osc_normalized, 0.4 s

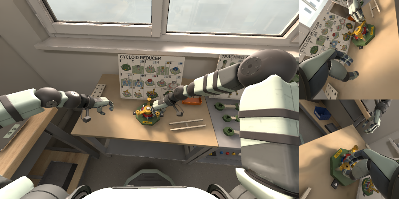R 471 -50 79, 0 1 -100, 9 100 1, 17, tips 10 25 104, 20 54 105, 4 55 105, -8 34 51. L 462 230 122, 0 0 -100, -70 71 0, 29, tips 13 -19 104, 20 -60 105, 5 -60 106, -8 -34 55. Base. Head 0 52. Camera 130 0 645, 62 0 -79, -1 -100 0

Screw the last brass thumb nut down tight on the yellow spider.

[-0.005, 0.007, 0.001, 0.003, 0.003, -0.692, 0.96, 0.003, 0.008, 0.002, 0.000, 0.000, 0.000, 0.000, 0.000, 0.000, 0.000, 0.000, -0.013, 0.000, 0.000, 0.000, 0.000, 0.000, 0.000, 0.29, 0.000, 0.000, 0.000, 0.000, 0.000, 0.000, 0.000, 0.000, 0.000, 0.000, 0.000, 0.000, 0.000, 0.000, 0.000, 0.000, 0.000]
